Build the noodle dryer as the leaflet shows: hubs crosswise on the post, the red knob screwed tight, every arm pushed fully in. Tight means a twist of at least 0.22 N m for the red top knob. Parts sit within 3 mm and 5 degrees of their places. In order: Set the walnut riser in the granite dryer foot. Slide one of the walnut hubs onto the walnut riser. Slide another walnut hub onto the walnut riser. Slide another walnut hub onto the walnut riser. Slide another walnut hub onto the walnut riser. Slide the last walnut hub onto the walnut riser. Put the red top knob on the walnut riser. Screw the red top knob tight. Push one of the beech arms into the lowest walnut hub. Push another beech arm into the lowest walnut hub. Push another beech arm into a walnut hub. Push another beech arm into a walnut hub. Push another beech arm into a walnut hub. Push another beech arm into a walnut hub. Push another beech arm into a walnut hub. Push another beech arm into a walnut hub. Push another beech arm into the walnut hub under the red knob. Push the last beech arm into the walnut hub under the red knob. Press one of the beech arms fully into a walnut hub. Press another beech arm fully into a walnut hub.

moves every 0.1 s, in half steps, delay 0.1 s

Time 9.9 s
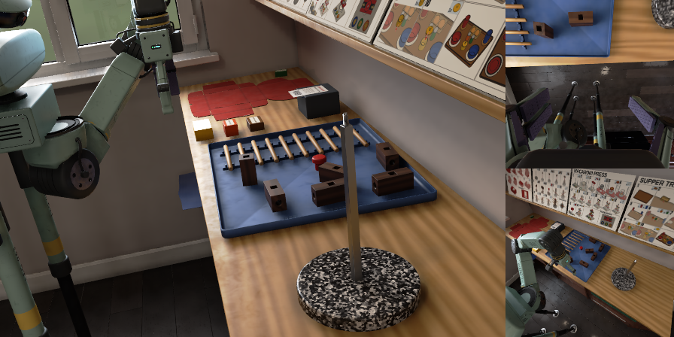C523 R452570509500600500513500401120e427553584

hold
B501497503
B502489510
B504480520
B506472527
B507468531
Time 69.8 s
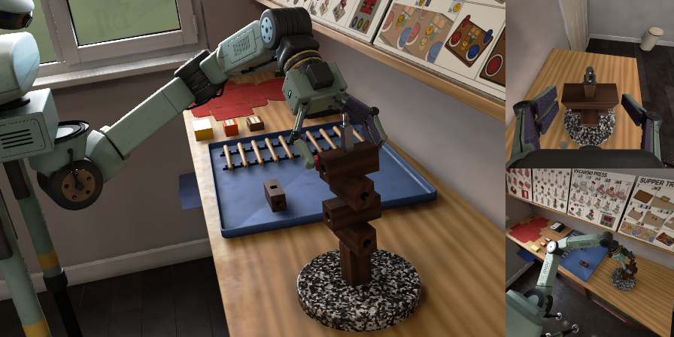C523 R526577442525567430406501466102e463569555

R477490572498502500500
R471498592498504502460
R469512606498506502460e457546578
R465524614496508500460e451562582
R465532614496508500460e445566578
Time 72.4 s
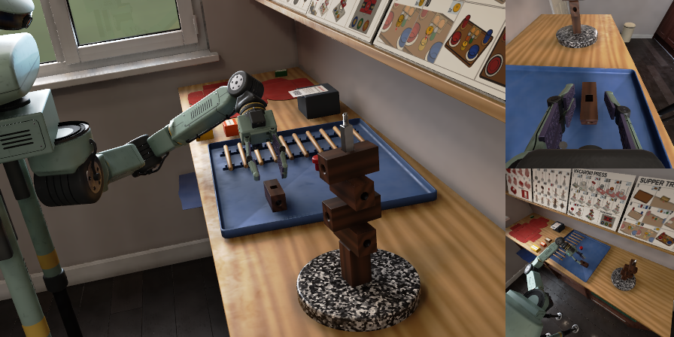C523 R496622528515556418402500482050e408629596

R502534488e498526492
R502532488
R502528488
R502520492
R502510496500498500500
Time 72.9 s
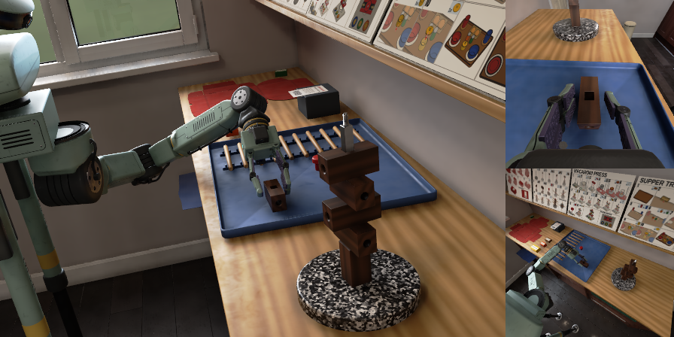C523 R497630525515556418402500482050e408634594

R500504500
hold
R500500500500500500469
hold
R500498500
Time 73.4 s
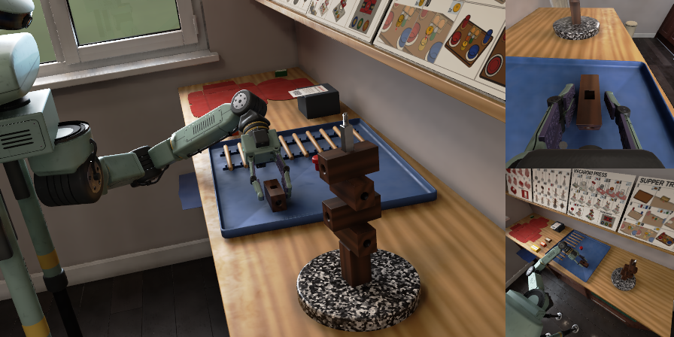C523 R497631525515556418402500481047e408635594

hold
hold
hold
hold
hold
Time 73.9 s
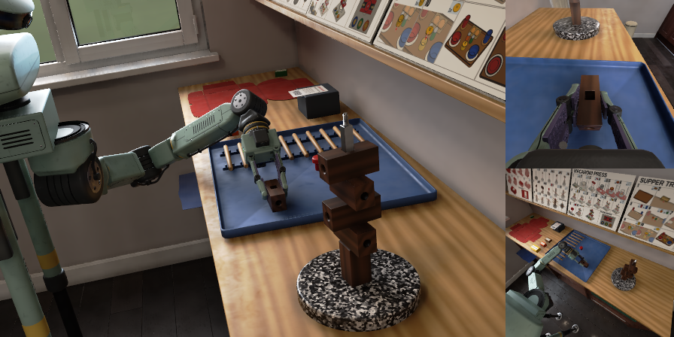C523 R497631525516556418402500481031e408635594

hold
hold
R500488500
R500472498
R504452490
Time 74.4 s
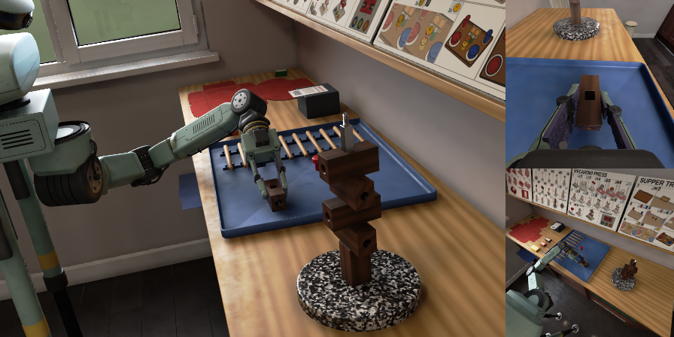C523 R497629525515556418402500481031e408633594

R508436478
R512418462
R518404448500498500500e552438500
R523400438500496500500e560430495
R523402432498496500500e558426491
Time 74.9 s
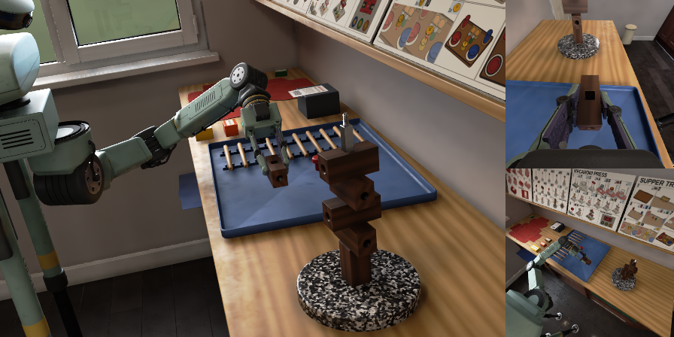C523 R501608515516557419402500481031e421617595

R525402426498496500500e562426483
R527406420498496500500
R529410418498494498500
R529414416498494498500
R529414414498494498500
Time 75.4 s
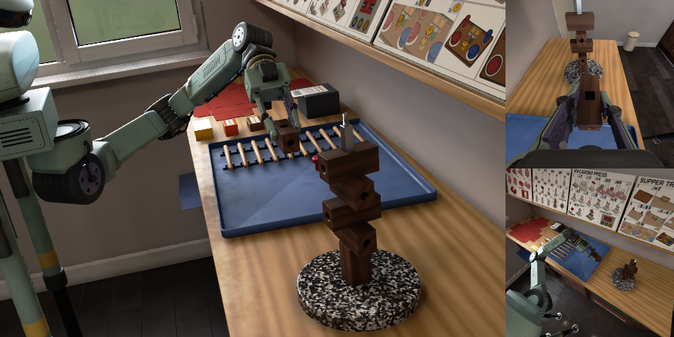C523 R508582495519556420403500477031e437595588

R531418410498494498500
R533424410498494498500e555428440
R533424406498494498500e553434434
R533430406498492498500
R535434402498492498500
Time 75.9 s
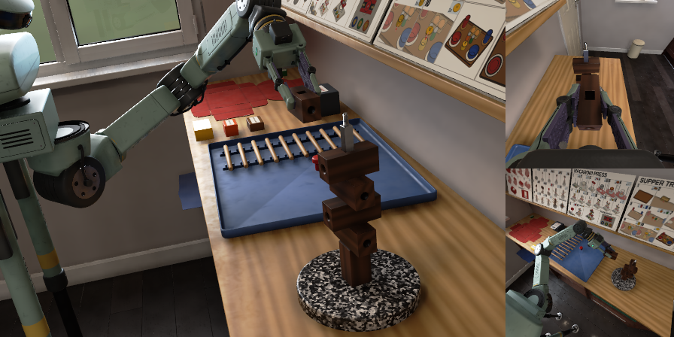C523 R517561470523556420404500473031e452574571

R535444396498492500500
R535458398498492500500
R531480414e531468430
R527498430500496498500e526486444
R518512454
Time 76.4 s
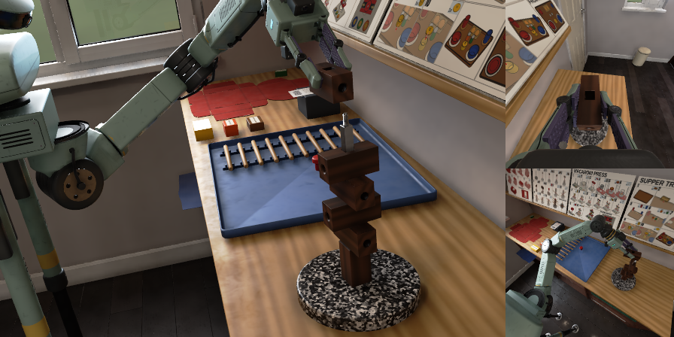C523 R526549444527556421405500468031e462562551

R510518480
R504512496500498500500
R502508500
hold
hold
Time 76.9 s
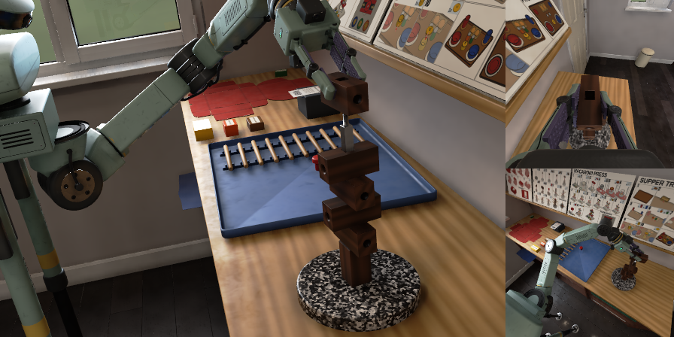C523 R527552439528556422406500466031e462562549

hold
hold
R500510500
R500522500
R502530500
R500532500
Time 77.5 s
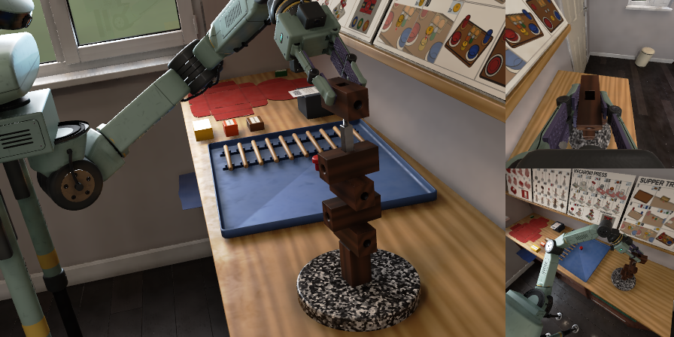C523 R528555439528556422406500466031e463564551

R500536500
R500538500
R500538502
R500534500
R500526500
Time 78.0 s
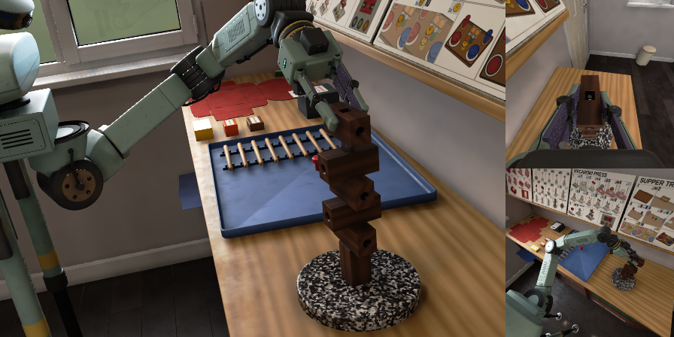C523 R528565439528556422406500466031e463568555

R500520500500500500519
hold
hold
R500500500
hold
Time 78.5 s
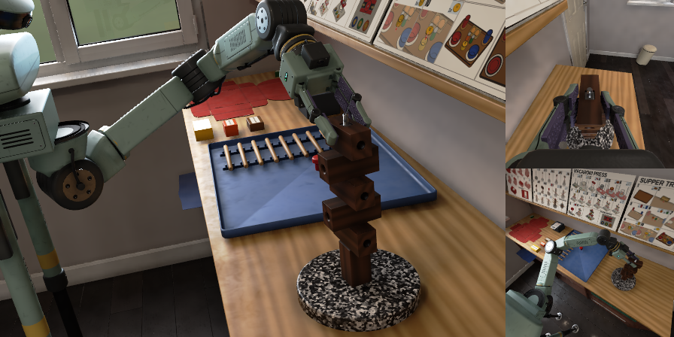C523 R528568439528556422406500466045e463569555

hold
hold
hold
R496492514
R490482532
R482474552502504500500e486508528
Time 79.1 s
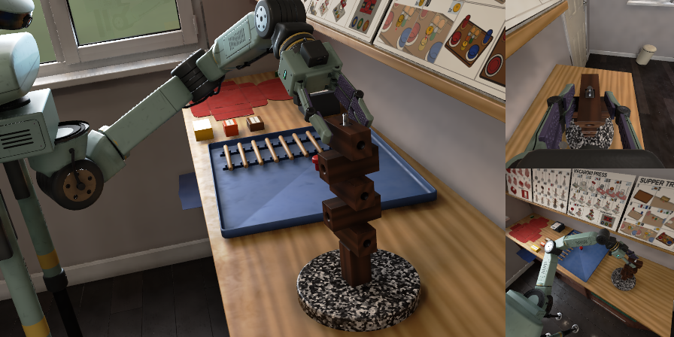C523 R527567442528556422406500466050e461569558

R475474570506512500504
R469488586512528498500
R463506596520546494500
R461528598528564490500
R461546594532574486500
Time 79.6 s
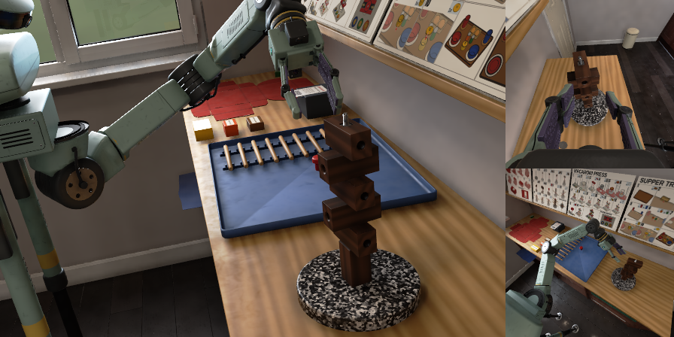C523 R517566465506566426400508499054e459575564

R463562586530578482500
R463572582528580480500
R471574574526578478500e508508494
R475574570526578474500e492482502
R479570566522578474500e480470510
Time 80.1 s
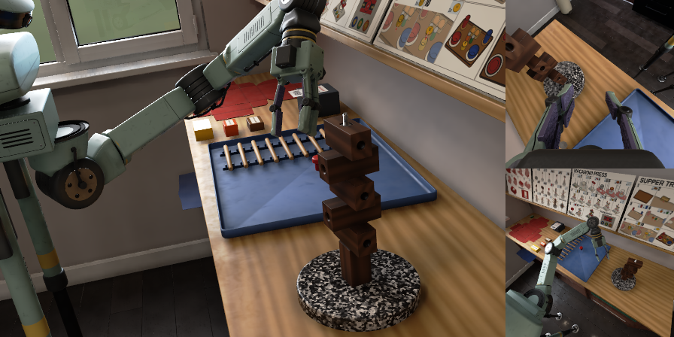C523 R509584487477585452428518567054e461578563

R483570566520580472500e476468514
R489566566516578472500e478482518
R493562566512578472500e474486522
R499554564508578474500e474488522
R503548566506582478500e474494524
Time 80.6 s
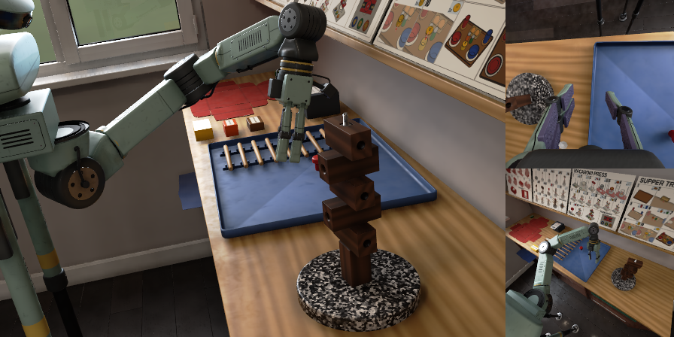C523 R506602505477596483497517599054e454573569

R507542566504584482500e476490520
R509538568504584488500e482496516
R513532570508588492500e486488508
R519526570512588496500e492488502
R523520572516588500500e498494500
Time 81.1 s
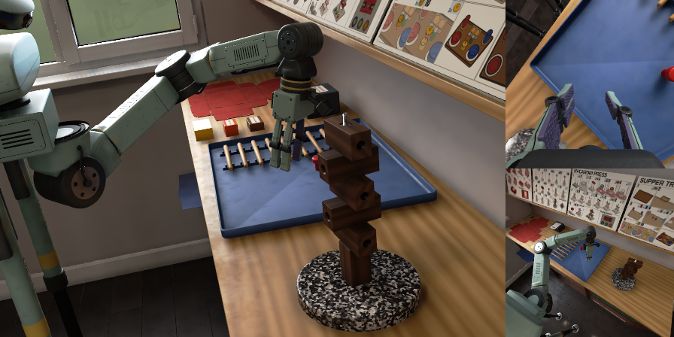C523 R509612524482598507571508570054e449571572

R525516572520586502500e492478496
R531514576528588502500e486470496
R533510576532586500500
R537510574534580496500
R541512578538578492500
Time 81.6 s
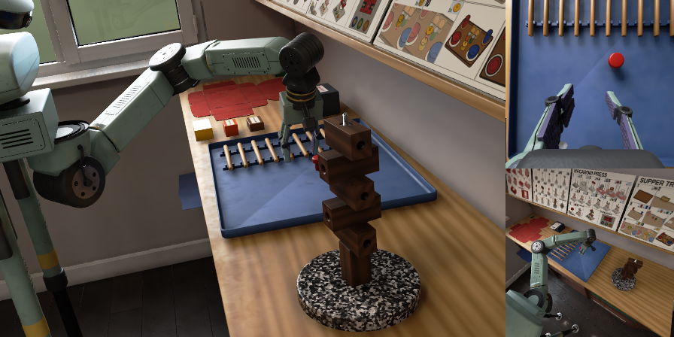C523 R517615544499591540600502499054e445566573

R539516570534564492500e468510532
R533522560526548492500e470518532
R526524542516528492500e478514524
R514518524506512494500
R506510510502504498500
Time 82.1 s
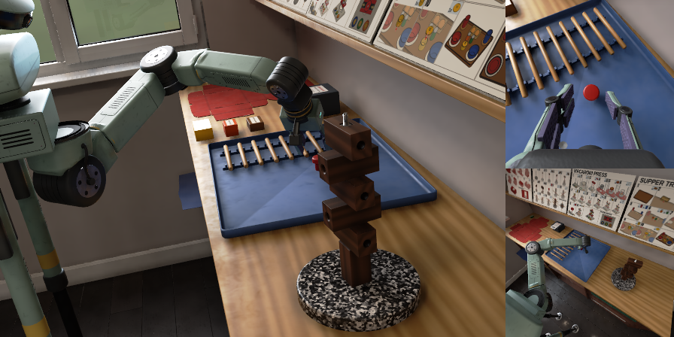C523 R524620558522581554593500462054e439569580

R502504504
R502500500
hold
hold
R502514504
R504526508
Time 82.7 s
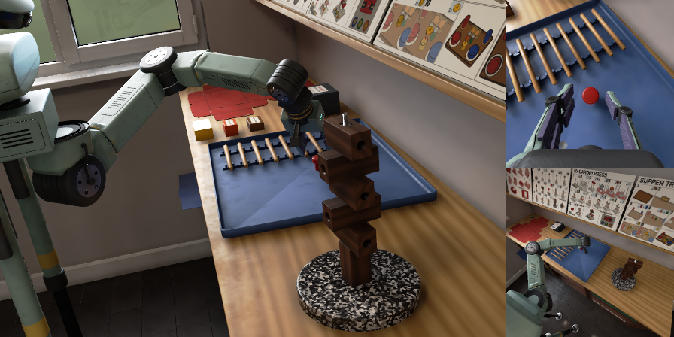C523 R525621559522581555592500462054e439570580

R506536512
R508538512
R506534512
R504526510
R502514504
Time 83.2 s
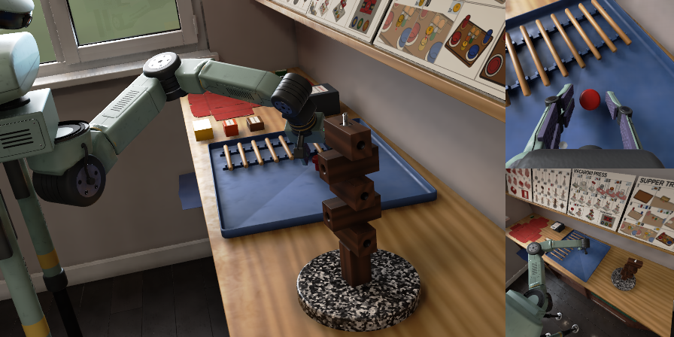C523 R526630562522581555593500462054e440574581

hold
hold
R500500500500500500468
hold
hold
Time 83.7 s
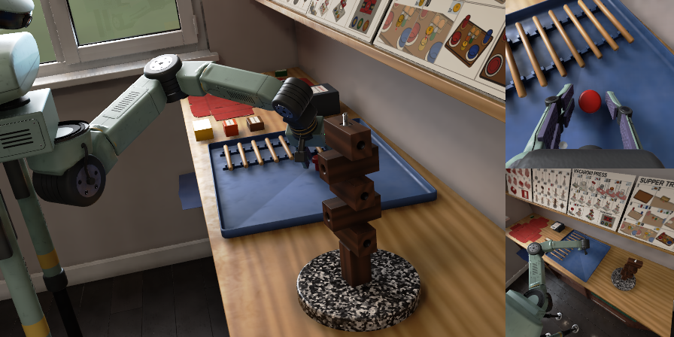C523 R527631562522581555593500462049e440574581

hold
hold
hold
hold
hold
